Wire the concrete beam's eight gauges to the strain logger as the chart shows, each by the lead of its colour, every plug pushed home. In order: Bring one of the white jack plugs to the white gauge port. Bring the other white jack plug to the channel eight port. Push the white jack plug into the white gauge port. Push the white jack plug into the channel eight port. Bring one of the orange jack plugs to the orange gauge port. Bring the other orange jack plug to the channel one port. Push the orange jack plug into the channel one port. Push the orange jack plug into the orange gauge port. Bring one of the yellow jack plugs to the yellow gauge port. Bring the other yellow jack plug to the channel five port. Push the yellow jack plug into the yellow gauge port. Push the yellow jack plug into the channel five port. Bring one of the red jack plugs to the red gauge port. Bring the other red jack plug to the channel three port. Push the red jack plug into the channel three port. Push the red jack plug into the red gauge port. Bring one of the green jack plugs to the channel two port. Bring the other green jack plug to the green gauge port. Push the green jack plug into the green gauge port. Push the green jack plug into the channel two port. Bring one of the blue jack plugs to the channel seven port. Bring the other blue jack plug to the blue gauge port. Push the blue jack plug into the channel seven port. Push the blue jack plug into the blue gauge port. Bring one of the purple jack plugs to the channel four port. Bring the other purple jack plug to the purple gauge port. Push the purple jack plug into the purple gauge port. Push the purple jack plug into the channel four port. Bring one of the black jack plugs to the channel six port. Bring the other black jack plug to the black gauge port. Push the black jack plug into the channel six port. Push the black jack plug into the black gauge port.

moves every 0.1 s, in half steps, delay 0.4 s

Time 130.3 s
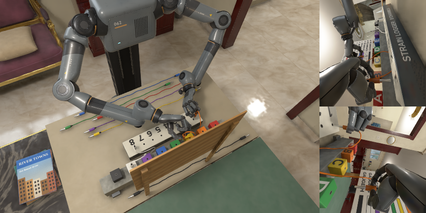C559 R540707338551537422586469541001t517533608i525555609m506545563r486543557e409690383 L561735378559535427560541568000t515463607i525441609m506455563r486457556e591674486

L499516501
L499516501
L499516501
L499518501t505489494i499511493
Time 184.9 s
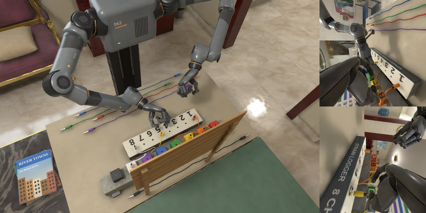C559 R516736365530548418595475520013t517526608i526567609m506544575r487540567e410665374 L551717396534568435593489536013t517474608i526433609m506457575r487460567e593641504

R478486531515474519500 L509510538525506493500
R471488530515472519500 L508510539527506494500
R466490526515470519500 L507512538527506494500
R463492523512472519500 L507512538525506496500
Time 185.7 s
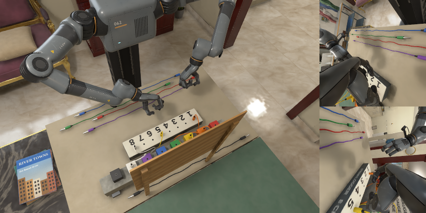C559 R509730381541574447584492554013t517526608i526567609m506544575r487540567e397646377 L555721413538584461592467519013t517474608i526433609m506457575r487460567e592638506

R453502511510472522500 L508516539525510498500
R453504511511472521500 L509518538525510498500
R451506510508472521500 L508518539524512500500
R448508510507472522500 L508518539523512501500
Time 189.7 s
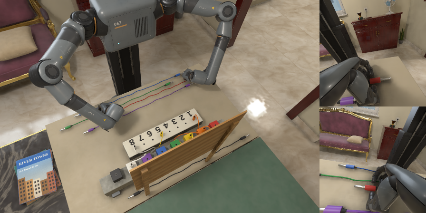C559 R431763389461591483477508597013t517526608i526566608m506544575r487540567e405652374 L567763460536591522568491427013t518475608i526433609m506457575r487460567e593658481

Lt499498500
Rt500502500 Lt499498500i499505500
Ri500501501 Lt499497500i499505500
Rt500502500 Lt500501501i500501500
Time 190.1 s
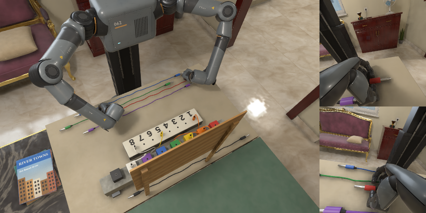C559 R431763390461591483477508597007t517530608i526564608m506544575r487540567e405652374 L567763460536591522568491427007t518471607i525438609m506457575r487460567e593658481

Rt500502500 Lt500497499i500503498m500500499r500500499
R500506497i500501501 Lt500494498i499505497m500500497r500500497
Rt500502499 Lt500493498i499507497
Lm500500497r500500497
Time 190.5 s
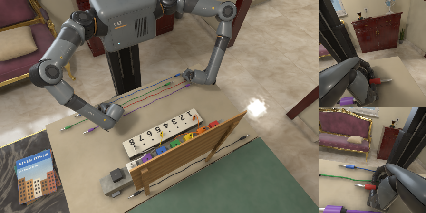C559 R431763389461591483477508597006t517532608i526566608m506544575r487540567e405652374 L567762460536591522568491427003t518470607i525444609m506457575r487460567e593658481

Rt500502500i500501501 Lm500500497r500500497
Lm500500497r500500497
Lt501493498m500500497r500500497
Rt500501500i500502502
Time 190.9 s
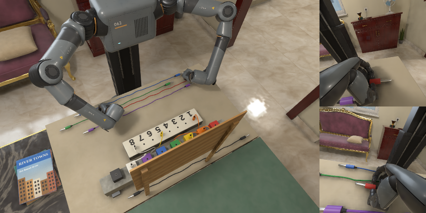C559 R431763389461591483476508597004t517534608i526566608m506544575r487540567e405652374 L567763460536591522568491427002t517469607i525445609m506456572r487460564e593658481

Rt500502500 Lm500500497r500499497
hold
Rt500502500 Lm500500497r500499498
hold
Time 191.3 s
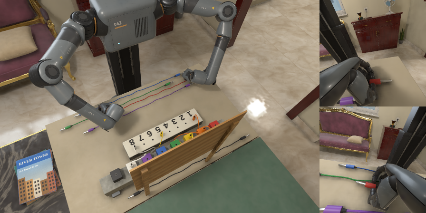C559 R431763389461591483477508597003t517536608i526566607m506544575r487540567e405652374 L567763460536591522568491427002t517469607i525445609m506456568r487460560e593658481

Lm500499498r500499499
Rt500501500
Rt500502500
hold
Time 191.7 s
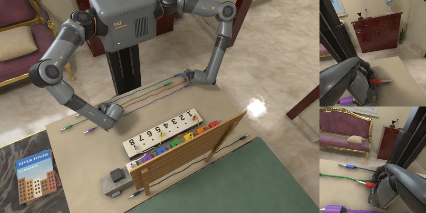C559 R431763389461591483476508597001t518537608i526566608m506544575r487540567e405652374 L567763460536591522568491427002t517469607i525445609m506456565r487459558e593658481

hold
Rt500499499i500500501
Rt500501498i500497500m500500498r500500498
Rt500503497i499495499m500500497r500500497
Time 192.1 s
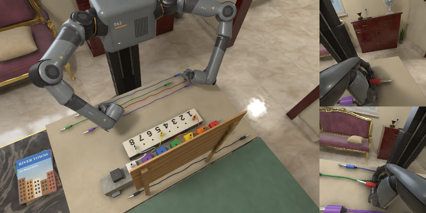C559 R431763389461591483477508597000t518539608i526566608m506544575r487540567e405652374 L567763460536591522568491427002t517469607i525445609m506455564r487458557e593658481

Rm500500497
Rm500500497r500500497
Rm500500497r500500497
Rm500500497r500500497
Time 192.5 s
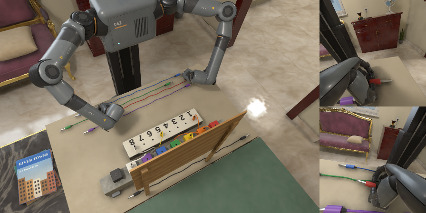C559 R431763389461591483477508597000t518539607i526566607m506544574r487540567e405652374 L567763460536591522568491427002t517469607i525445609m506455564r487458557e593658481

Rm500500497r500500497
Rm500500497r500500497
Rt501505498i500495499m500500497 Lt501491497i499508495
R501502496t502512494i499488495r500501499 L499498499t502483493i499515490m500500502r500500501
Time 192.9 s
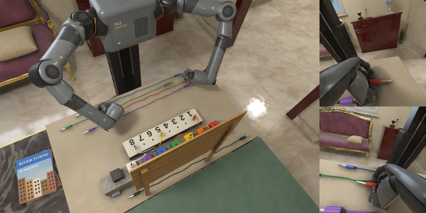C559 R431763390461591483477508597000t517540606i526565607m506544570r487540563e405652374 L567763460536591522568491427002t517469607i525445609m506455564r487458557e593658481

R501496496t504519488i499481490r500501499 L499494499t504476488i499521484m500500501
R505482497t504519488i498480490m500501499r500501499 L500480494t504477488i498520485r500499500
R511466499498502496500t505518489i499481490m500501498r500501498 L498464490497502500500t505482491i499517489m500499498r500499498
R521448500497504492500t505515492i499486493m500501498 L498446485492504503500t505486494i499513492
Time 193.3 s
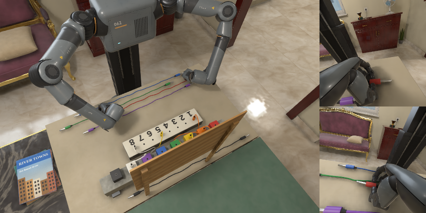C559 R431763390461591483477508597000t517540606i526565607m506544566r487540559e405652374 L567763460536591522568491427002t517469607i525445609m506455564r487458557e593658481

R530436500496504486500t504511494i499490495m500500497r500501498 L497434479486504506500t505489496i499511494
R540430500496506480500t503508496i499492497m500500498 L498426469481504510500
R545432497494508476500t504509495i499491496r500501499e459456522 L499424462478506513500t505487494i499512492
R551436494494510471500m500500501e459460525 L504426453475506516500t504488495i499511493
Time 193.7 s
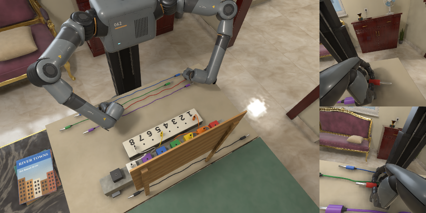C559 R432759389463591482477509597000t515541606i525563608m506545565r487542558e403649374 L567758458536591521567491427000t514466607i525446608m506455564r486457557e594656482

R553442491494512468500t503508495i499492496 L507430450473504519500
R556448491495514466500t503509494i499491495 L510436447470502522500t505485493i499514491
R556452491495516466500r500500501 L511438446470498522500t504487494i499513492
R556456491495516466500t504511494i499490495 L511442443472494523500t505484492i499515490
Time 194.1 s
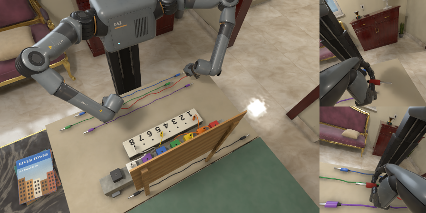C559 R441745389475595480483516597000t515541606i525563608m506545562r486543556e396640379 L566743451530595507565485426001t515467607i525445609m506454563r486457556e594646491

R557458489497518468500t504513493i499488494 L513444440473492524500t506482491i499517489
R559462488497518468500t505515491i499486492 L513448440476490524500t506480489i499518487
R559466488497518468500t506517489i499484490 L513452440476488524500t506478488i498520485
R559468488497520468500t506519488i499482489 L513456440476484524500t507476486i498522483
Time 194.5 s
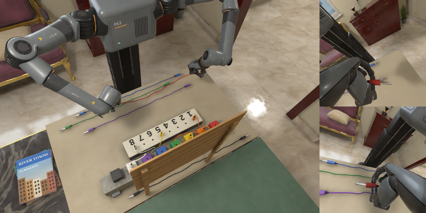C559 R455732387499597478501522597000t515541606i525563608m506545563r486543556e385634385 L568726438513598483568479430000t514467607i525446609m506454563r486457556e593639502

R559470488498520469500t506520487i498481488 L512460441477482523500
R559474488498520469500i498480488 L511462443479480521500
R557476489498522469500t507520487 L511464443479478521500
R559478488498522469500 L512468444479478521500e500498497
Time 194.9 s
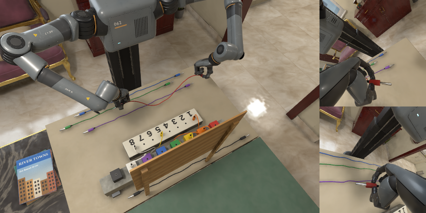C559 R467725384517595475517522596000t515542606i525563608m506545563r486543557e382634388 L569716425499595468576480438000t513466607i525446609m506454563r486457556e592638503

R559480488497522470500 L511472446480478520500
R557484489498524472500 L511474446480476520500
R557486489498524472500 L511476448481474518500
R557488489497524470500 L510478450481472518500
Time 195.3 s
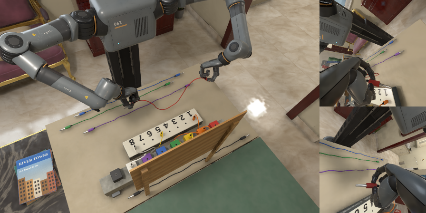C559 R481718382534589469537517591000t514542606i525563608m506545563r486543557e381635389 L572707412489587452587485453000t512466607i525446609m506454563r486457556e593639503

R556492491495524472500 L507482450480472517500
R556494491497526473500 L507486450481472515500
R559496491497526473500 L507488450481472515500
R557500489497526473500 L506492451481472515500
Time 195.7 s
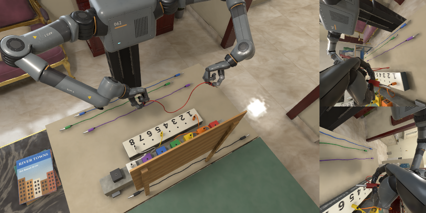C559 R496713379547579460558507581000t514542606i525563608m506545563r486543557e382639387 L574700398488576436596494474000t512465607i525446609m506454563r486457556e593641502

R557504489496526475500 L507494453481470512500t511477487i498522482
R556506491494528473500 L506496454482470511500
R555510492494528473500 L503500454482470511500
R552516493496528475500e544570480 L504506456481470510500
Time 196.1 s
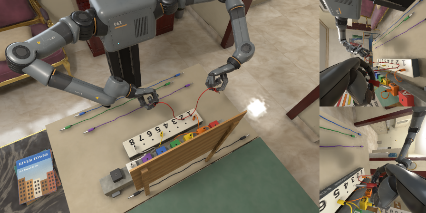C559 R509711376552568449573495568000t514542606i525563608m506545563r486543557e387645382 L576696386493565424600504495000t511465607i525446609m506454563r486457556e593644502

R550522491494528476500e547572483 L505510459481468510500
R548528491494528476500 L500516460481468510500
R546532493494528476500 L502522462482470508500
R542544492494526479500 L502534464485472505500
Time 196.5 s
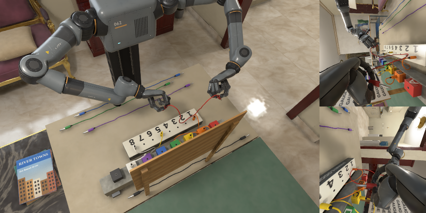C559 R521712373552556436584482552000t514542606i525563608m506545563r486543557e396656377 L578695375506555416598514517000t512465607i525446609m506454563r486457556e594649502

R538550491493522483500 L504540466488474505500
R532556491495516488500e550560510 L505548470489480504500
R525556493497510492500 L506548476492486503500
R518546495498506496500t508518488i498481489 L503540481494492500500
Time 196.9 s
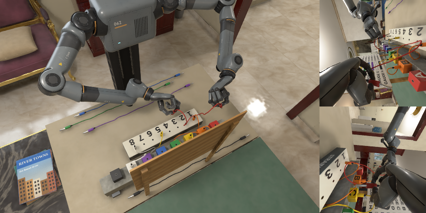C559 R531718370546546424588468534000t514542606i525563608m506545563r486543557e408673376 L580699366522545413590524535000t512465607i525446609m506454563r486457556e593666501

R510532498500502497500i498482489 L501530487t512478488i499521483
R504516501t508514492i499485492m500500499r500500499 L498516496t511482491i499517487
R501504501t507510494i499489494 Lt510486494i499514490m500500499r500499499
Rt506509495i499491495 Lt509489495i499512492r500500499
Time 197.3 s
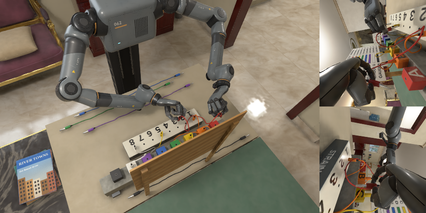C559 R538729368541540418589462525000t514542606i525563608m506545563r486543557e417684378 L582709360532540414584530545000t512465607i525446609m506454563r486457556e588685499

hold
Rm500500501 Lm500500501r500500501
hold
hold
